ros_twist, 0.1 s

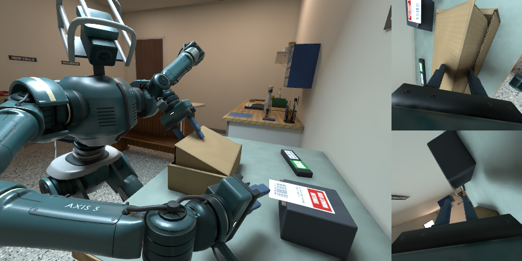R 647 -134 932, 41 90 -16, -31 -2 -95, 28. L 420 23 963, 61 5 -79, -78 -6 -62, 52. Base. Camera 662 -469 1153, -41 87 -28, 90 44 4

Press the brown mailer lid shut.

right_twist: {linear: {x: 0.000, y: 0.000, z: 0.000}, angular: {x: 0.00, y: 0.00, z: 0.00}}
right_gripper: {position: 0.028}
left_twist: {linear: {x: -0.014, y: -0.001, z: -0.007}, angular: {x: -0.05, y: 0.70, z: 0.03}}
left_gripper: {position: 0.051}
cmd_vel: {linear: {x: 0.000, y: 0.000}, angular: {z: 0.00}}
